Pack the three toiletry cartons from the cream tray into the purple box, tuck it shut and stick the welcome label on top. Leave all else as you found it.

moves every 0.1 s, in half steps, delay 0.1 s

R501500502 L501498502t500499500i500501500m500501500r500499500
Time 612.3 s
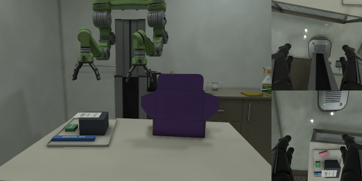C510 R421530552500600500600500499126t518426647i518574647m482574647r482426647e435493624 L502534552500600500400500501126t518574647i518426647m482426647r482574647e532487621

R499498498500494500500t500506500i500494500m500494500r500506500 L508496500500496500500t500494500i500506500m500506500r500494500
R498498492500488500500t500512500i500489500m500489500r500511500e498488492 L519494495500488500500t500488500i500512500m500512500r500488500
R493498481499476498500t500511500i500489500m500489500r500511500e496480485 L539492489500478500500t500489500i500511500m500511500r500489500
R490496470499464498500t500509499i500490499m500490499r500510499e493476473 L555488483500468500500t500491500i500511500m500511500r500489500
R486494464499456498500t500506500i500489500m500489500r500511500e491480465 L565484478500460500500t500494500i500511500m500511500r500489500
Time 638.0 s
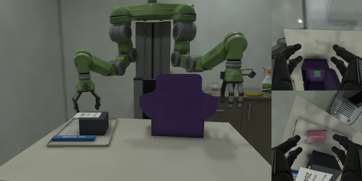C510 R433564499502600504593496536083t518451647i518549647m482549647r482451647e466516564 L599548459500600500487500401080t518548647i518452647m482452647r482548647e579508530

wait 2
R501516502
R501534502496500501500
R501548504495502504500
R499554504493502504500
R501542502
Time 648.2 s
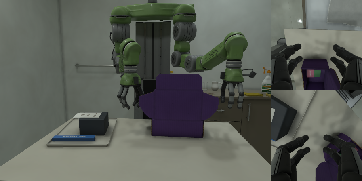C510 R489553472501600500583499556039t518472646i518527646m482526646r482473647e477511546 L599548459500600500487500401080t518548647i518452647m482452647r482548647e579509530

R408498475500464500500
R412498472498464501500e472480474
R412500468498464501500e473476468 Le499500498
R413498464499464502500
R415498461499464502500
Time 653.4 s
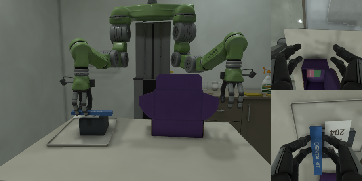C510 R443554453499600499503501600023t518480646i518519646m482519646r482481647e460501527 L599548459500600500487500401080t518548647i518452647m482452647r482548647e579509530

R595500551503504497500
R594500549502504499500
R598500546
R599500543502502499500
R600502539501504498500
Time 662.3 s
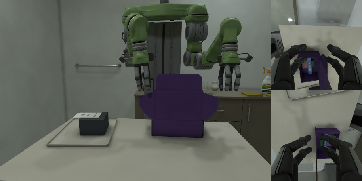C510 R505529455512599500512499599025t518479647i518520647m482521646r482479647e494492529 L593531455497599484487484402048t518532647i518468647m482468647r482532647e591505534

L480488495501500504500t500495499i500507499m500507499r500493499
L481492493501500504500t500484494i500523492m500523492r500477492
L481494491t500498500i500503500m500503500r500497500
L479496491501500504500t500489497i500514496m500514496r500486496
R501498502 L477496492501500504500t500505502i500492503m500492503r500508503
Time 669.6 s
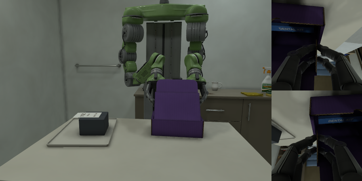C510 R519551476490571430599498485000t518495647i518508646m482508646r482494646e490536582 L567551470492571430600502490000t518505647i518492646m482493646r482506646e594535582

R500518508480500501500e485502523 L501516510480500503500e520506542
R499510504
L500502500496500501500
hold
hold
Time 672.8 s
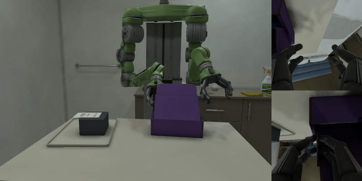C510 R519555478489559420599497485000t518495647i518508646m482508646r482494646e484538590 L588543462515576437598479499080t518549647i518453647m482452647r482548647e590534572

L440488417539522506500
L424496436542528516500
L415502461541530522500
L410508481539530529500
L407512494538530533500
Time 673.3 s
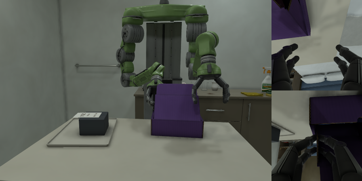C510 R519555478489559420599497485000t518495647i518508646m482508646r482494646e484538590 L569542445495595469595496470098t518557647i518443647m482443647r482557647e584520534

L407514501537528536500
L407516502537526538500
L408518504537524538500
Rt500515492r500515492 L409526510534520532500
L418536518529518523500
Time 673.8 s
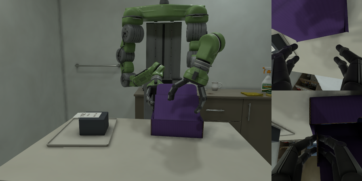C510 R519555478489559420599497485000t518495647i518508646m482508646r482494646e484538590 L543546445460592507580538454098t518557647i518443647m482443647r482557647e580510515

L443544528522512513500
L471546531512506507500
L490540525
L498530517
L501520512
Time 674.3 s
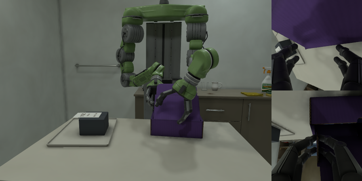C510 R519555478490559420599497485000t518495646i518508646m482508646r482494646e484538590 L532556450454586522573551454098t518557647i518443647m482443647r482557647e577512511

L501516510
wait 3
Rt500507497i500490496m500490496r500508497 L501500502
Rt500501500i500499500m500499500r500501500
Rt500499500i500501500m500501500r500499500 Lt501499500
Rt500499500i500501500m500501500r500499500
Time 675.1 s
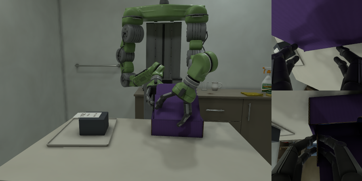C510 R519555478490559420599497485000t518494647i518509647m482508646r482493646e484538590 L532558452454586522573551454098t518558647i518443647m482443647r482557647e577514512

Rt500498499i500502499m500502499r500498499
Rt500498499i500503499m500502499r500497499
Rt500492499i500507500m500507500r500493500 Lt500499500
Rt500491500i500504501
Rt500493500m500503501 L501498502500502500500
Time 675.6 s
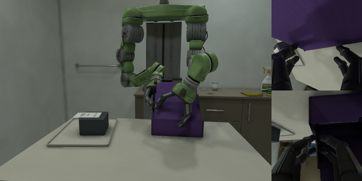C510 R519555478490559420599497485006t518490647i518512646m482511646r482490645e484538590 L532559451454586523573551454098t519557647i518443647m482443647r482557647e577514512

Rt500499500
hold
Lt499500500
R501498504t500501500
R502496506
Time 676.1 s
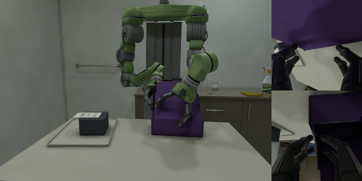C510 R519555478490559420599497485015t518484646i518515647m482515647r482485646e484538590 L532558451454586523572552454098t519557647i518443647m482443647r482557647e577513512

R502490516 Li500501499
R504480528
R507472540500502500500
R507466550 Li500501500
R509460558501500504500t500494500i500506500m500506500r500494500
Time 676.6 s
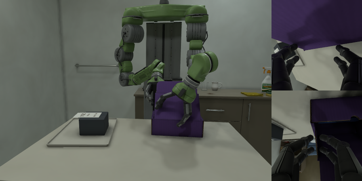C510 R520550485489559420599497484015t518485646i518515647m482515647r482485646e482537592 L532558451454586523572551454098t518557647i518443646m482443647r482557647e577513512

R513450563501494510500i500507500m500507500r500493500
R518448557504484522500t500495500 Li500501501
R520452542508474535500
R521458525508466545500
R525460510509462549500
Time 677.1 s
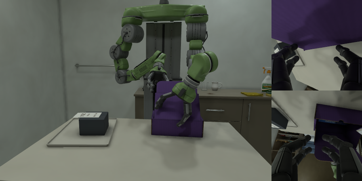C510 R524537499489559420598517499028t518478646i518522647m482522647r482478646e476533592 L532558451454586523572552454097t518557647i518443646m482443647r482557647e577513512

R527462499510462551500
R527464493510462551500
R530466488510462551500
R531468485509460549500
R533472485507460550500
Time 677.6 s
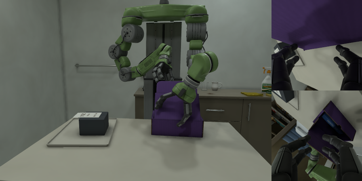C510 R532528497488561421573559534028t518478646i518522647m482522647r482478646e483528586 L532558451454586523572552454098t518557647i518443647m482443647r482557647e577513512

R535478482507460550500
R536486482509460549500
R536494482509460549500
R533500485507466542500
R524502489504476530500
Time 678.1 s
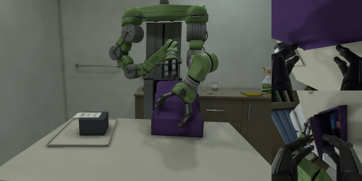C510 R541524492489562422523578558028t518478646i518522647m482522647r482478646e492523579 L532558451454586523572552454098t518557647i518443647m482443647r482557647e577513512

R515500494503484518500
hold
hold
hold
R501506496500502500500
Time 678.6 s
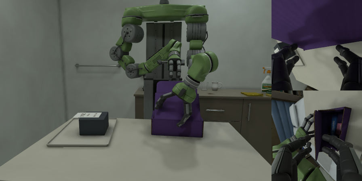C510 R544524490489562422508579561028t518478646i518522647m482522647r482478646e494522578 L532558451454586523572552454098t518557647i518443647m482443647r482557647e577513512

R500512485502502499500
R499520473504502499500
R497526468t500503500i500496500m500497500r500502500
R496522472t500505500i500494500m500495500r500504500
R495514483m500495500
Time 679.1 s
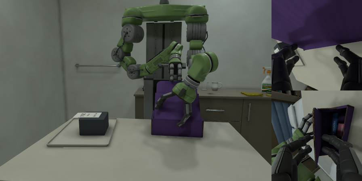C510 R544530484488563424509577563025t518480646i518520647m482521647r482479646e497523576 L532558451454586523572552454098t518557647i518443647m482443647r482557647e577513512

R496506493t500505500i500494500m500495500r500504500
Rt500505500i500494500m500495500r500504500
Rt500505500i500494500m500495500r500504500
Rt500505500i500494499m500494499r500504500
R501500502t500505500i500494499m500494499r500504500
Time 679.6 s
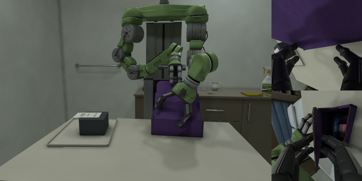C510 R543531482488563423509577563008t518488646i518511647m482513647r482485646e497524575 L532558451454586523572551454098t518557647i518443647m482443647r482557647e577514512

Rt500505500i500494500m500495500r500504500
Rt500499500m500496500r500504500
Rt500499500i500501500m500496500r500504500
R501500502498502501500i500501499m500496500r500504500 L501500504
R502502506484500502500t500505498i500493497m500496498r500504498 L502498508501502504500i500500501
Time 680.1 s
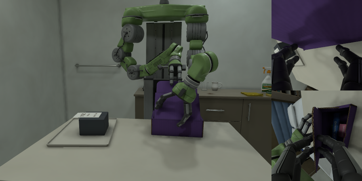C510 R543531482488563423509578562002t518489647i518507647m482507647r482490647e497524575 L532558451454586523572552454098t518557647i518443647m482443647r482557647e577513512

R500506508470500504500t500513494i500481491m500484491r500516492 L503496512504504507500i500500501
R501510510464500506500t500520489i500471483m500474483r500527484 L503496510i500501500
R501512510462500506500t500522488i500470481m500472482r500531481 Li500500499
R501514512460500507500i500471482m500473483
R501516512460500507500t500522488m500474484r500530482e471512516
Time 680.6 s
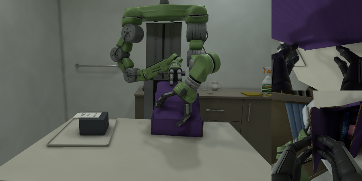C510 R544532483486539409506592538000t518491646i518504645m482504645r482491646e491529580 L532558453451584525570555454098t518557647i518443647m482443647r482557647e578514512

R501518510462500506500e477512513 Le499494498
R501518510462500506500
R501518510461500509500
R500518508461500509500 Lt501500500
R500520506462500506500
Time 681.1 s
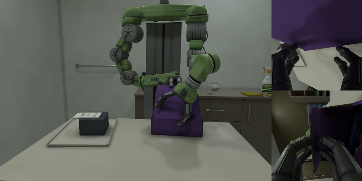C510 R544536486484504401500600504000t518491646i518504645m482504645r482491646e485533583 L532558453451584525570555454098t518557647i518443646m482443647r482557647e578513512

R501520504464500506500
R501522504471500506500 Lt501501500
R499520502474500505500
R498520501478500504500t500523487m500475485r500531481
R499520498484500502500 Lt500499500
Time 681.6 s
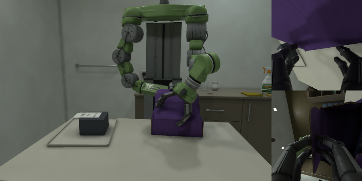C510 R544541487485476404496597476000t518491646i518504645m482504645r482491646e487538582 L532558453451584525570555453099t519558646i518443646m482443647r482557647e578513512

R499522496490500503500
R498520492
R495518491504502499500
R496516493512502499500t500517491i500478488m500481490r500524487 Lt501497501
R497516497522500496500t500506498i500492496m500493497r500508497 Lt501496501
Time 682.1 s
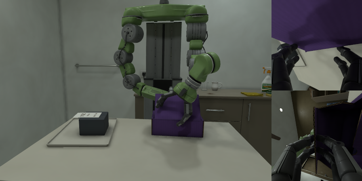C510 R544545486485471406496596471000t518492646i518504646m482504645r482491645e489540581 L533558453452584525569554453100t518559646i518443646m482443647r482557647e578513512

R498514499528500496500t500499501i500500499m500500499r500499501
R498512499534502495500t500498500i500500499m500500499r500498500
R498510501538502494500t500500499i500498499m500498499r500501500 Lt501496500
R498508501540500493500t500501499i500499499m500499499r500501500 L499500504
R499508502540500493500t500499500i500501499m500502499r500499500 L499500504501498498500t501496500
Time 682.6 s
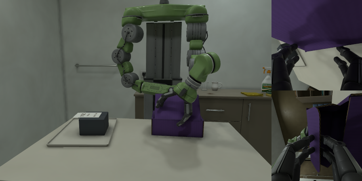C510 R544549485484494401499600494003t518488647i518507646m482506646r482488646e487537582 L533558453452584525569554453099t518558647i518443646m482443647r482557647e578513512

R499508502540500493500t500492500i500511499m500511500r500493500 Lt501496501
R499508502540500493500t500497500i500507499m500506500r500498500 L499500504
R501508502540502493500t500493499i500512499m500512500r500495500 L499500504500498500500t501495501
R501506502540502493500i500506500m500506500r500497500
R501508504538500496500t500491499i500510500m500510500r500492499 L498500507499498498500
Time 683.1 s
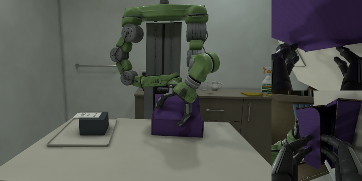C510 R544551486485532406506595531023t518480646i518519646m482519646r482478647e486534583 L533558453453585524570553453098t518557647i518443646m482443647r482557647e578513512

R502508506536500494500t500497500i500505501m500505501r500494500 L498502507499498496500
R502512508529500494500t500496501i500506501m500506501r500493500 L495502505498498494500
R503518510524498496500t500496500i500505500m500505500r500493500 L495504505498498492500t502496500
R501524510t500496500i500505500m500505500r500494500 L494504508495498489500
R501528510506500500500r500497501 L494504508493498489500i500501501
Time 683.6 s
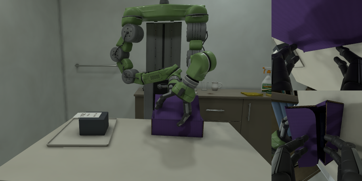C510 R544555488488554417509584554040t518471646i518528646m482527647r482466646e488531582 L532559453457587522573548452098t519556647i518442646m482443647r482557647e577513513

R503530510m500502500 L494506508492498486500
R502528508r500501501 L494506508491498484500t500497500i500502501
R502528506r500502501 L494508508491498484500
R501528504r500503501 L494510508491498484500
R501524504 L494508508491498484500i500503501
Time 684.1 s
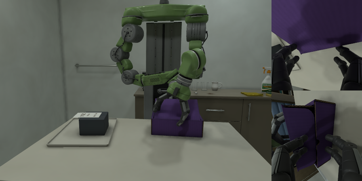C510 R544563490487555417509584554044t518470646i518530646m482530647r482466646e487532582 L531560453468594515578535449099t519556647i518441647m482443647r482557647e574514517

R502520506 L495508505490498486500t501498500i500504501
R502514506 L495508505493498489500
R501508504r500498501 L498508507495498491500
R501502502t500498501r500498502 Li500505501
Rt500497501r500497502
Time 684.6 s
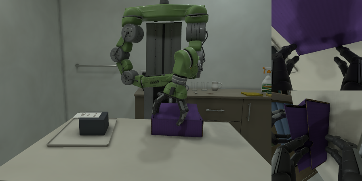C510 R545567491487555418509583555042t518472646i518530646m482530647r482470646e487533583 L530561454476597509581525447099t519556646i518441646m482443647r482557647e572515519

Lt500499501i500506501
Rt500496501r500495501
R501498502 Li500507501
R498494507502500499500r500494501
R495488512506500498500t500496500 Lt501499500
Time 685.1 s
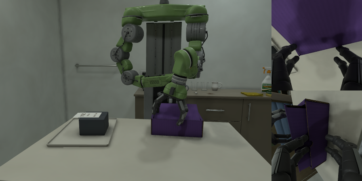C510 R545567492487555418509583555043t518471647i518530646m482530647r482470647e487533583 L530561454476597509581525448099t518557647i518441646m482443647r482557647e572515519

R492470517512502497500t500497500r500495500 Li500507501
R490454515518502497500t500501500 Lt501499499
R486450502522500496500t500502500r500503499 Li500508501
R485454483524500496500r500504499
R485472467522500496500r500504499
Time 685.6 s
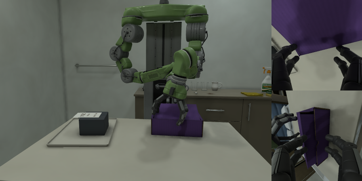C510 R542559494488565425511576564045t518468647i518530646m482530647r482466647e486530583 L530561454476597510581525448099t519557646i518442646m482443647r482557647e572515519

R485496459518500497500 Lt500498500
R490516472512500499500
R498528492508500498500 Li500508502
R500536506504500499500 Lt499499501
R501540510t500501500
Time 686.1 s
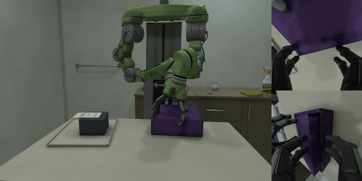C510 R539559487490576436512565575045t518469647i518530646m482530647r482469646e492529580 L530562454476597510582525448097t519556646i518443646m482443647r482557647e572515519

R500536508 Li500501500
R500528506 Li500496499
R501516504t500502499 Li500494499
Rr500502500
Lt501500500
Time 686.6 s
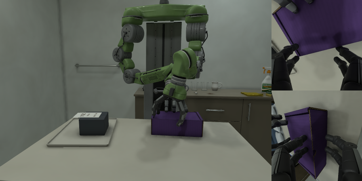C510 R539567488489576436512565575045t518469647i518530646m482530647r482468646e490531581 L530562454477597509582524448096t518556647i518445647m482443647r482557647e571516520

hold
Rt500502500
Rr500503500
R499498502 L501498502
R494484502501502498500e500490500 L499490498
R485466498503504495500t500498500i500504500m500503500r500500501e499486502 L499480496
R461448492506512486500t500494500i500506500m500506500r500495500e496482507 L498466494e498490494
R433444489510520476500r500494500e497492505 L503458495500498500500e497486488
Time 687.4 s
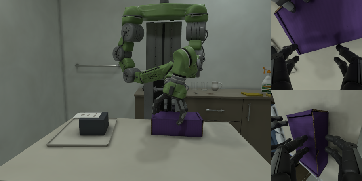C510 R537564488490577437515564576045t518470646i518531646m482531647r482470647e490529581 L530560453477597509582524448097t519556647i518444647m482443647r482557647e571514519

R411456485512526470500t500496500 L513458501501494502500
R400476482514528467500 L523464508503490503500
R393488481516532469500 L537478513503488503500
R393492481519532470500 L545492515504490505500
R393492481519534472500 L552502515504490505500
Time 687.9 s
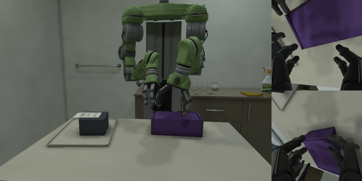C510 R514555483499586449548545576055t518464646i518536646m482536647r482465647e490527584 L535551454475596508585526454097t519556647i518443647m482443647r482557647e574512519

R393494481520534474500 L551504513503488503500
R393494480520534474500 L551504511503488503500
R391496480522536475500 L551506513504490505500
R391494480523536477500 L551506513504490505500
R391494482523536479500 L549506513503490503500
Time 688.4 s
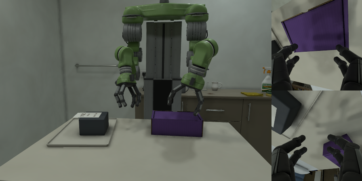C510 R485554478510594466578514561056t518464646i518536646m482536647r482464647e490524570 L549552457469595507588532463097t519556647i518443647m482443647r482557647e582515525

R391494482526536481500 L549504513503490503500
R391494482526536482500 L551506513503488503500
R393496481527536484500 L551504513504488505500
R393496481527536486500 L550506515505490505500
R395496481528536488500 L549506513505490505500
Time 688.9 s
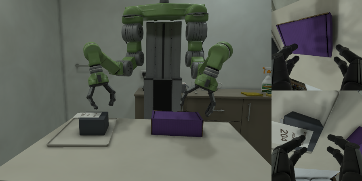C510 R455553472521597485594485531056t518464646i518536646m482536647r482464647e476514548 L562554461464593506589536474097t519556647i518443647m482443647r482557647e588518531

R398496482526534489500 L551506513505490505500
R420494487521528492500 L551506513503490503500
R448496491514518496500 L549504513503490503500
R477498498506508500500 L541502512503492503500
L527502509502494501500
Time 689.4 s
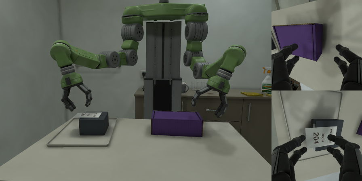C510 R432552468528596499596472500056t518464646i518536646m482536647r482464647e458501532 L575555464459591506590541484097t519556647i518443647m482443647r482557647e593518535

L514502505
hold
hold
Re499486496 L501498502
hold
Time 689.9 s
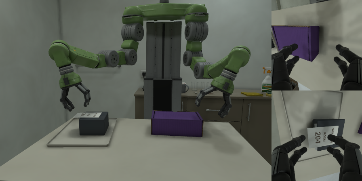C510 R431552468528596500596472499056t518464646i518536646m482536647r482464647e458501531 L579556465458591506590542487097t519556647i518443647m482443647r482557647e594518535

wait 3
R502498501
hold
R502498501 L502498501
hold
hold
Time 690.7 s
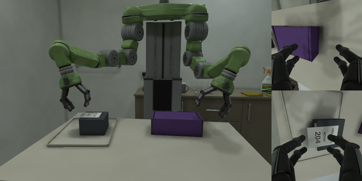C510 R431552467528596500596472500056t518464646i518536646m482536647r482464647e458500531 L579556465459591506590542487097t519556647i518443647m482443647r482557647e594518535

hold
R503508503
R503520503
R502532501
R502538501
R503532503
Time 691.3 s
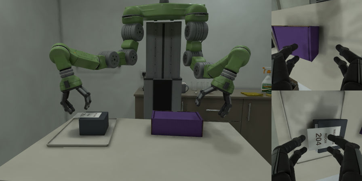C510 R432556468528596500596472500056t518464646i518536646m482536647r482464647e458503531 L579556465459591506590542487097t519556647i518443647m482443647r482557647e594518535

R505518503t500502500i500498500m500498500r500502500
R505508503t500503500i500495500m500495500r500505500
R505502503t500502500i500498500m500498500r500502500
R504498501t500501500i500498500m500498500r500502500
R504496501t500506499i500493499m500492499r500508498
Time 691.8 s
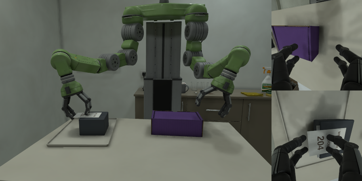C510 R432562468528596500596472500050t518466646i518533646m482533647r482467647e459506532 L579556465459591506590542487097t519556647i518443647m482443647r482557647e594518535

R505496503t500505500i500495500m500495500r500505500
R505496503t500504500i500496500m500495500r500505500
Rt500504501i500497501
R502494501t500502500i500496500m500496500r500504500
Rt500506499i500490498m500490498r500510498
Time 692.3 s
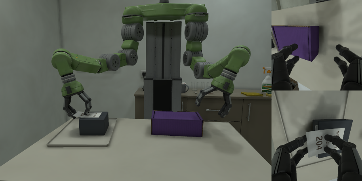C510 R433561468528596500596472500039t518472646i518527646m482527646r482474646e459506532 L579556465459591506590542487097t519556647i518443647m482443647r482557647e594518535

R501494502t500504500i500496500m500496500r500504500
Rt500504501i500497501m500497501r500503501
R499494502t500504501i500497501m500497501r500503501
R499494502t500505500
R499494502t500504499i500495499m500495499r500505499
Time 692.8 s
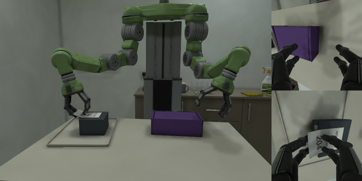C510 R433560468528596500596472500026t518479647i518520647m482520647r482480647e459505532 L579556465459591506590542487097t519556647i518443647m482443647r482557647e594518535

R501494502t500507498i500490497m500490497r500510497
R499494502t500505500i500496500m500496500r500504500
Ri500497501m500497501r500503501
R499498502t500503501i500499502m500498502r500502502
Rt500504501i500496501m500496501r500504501
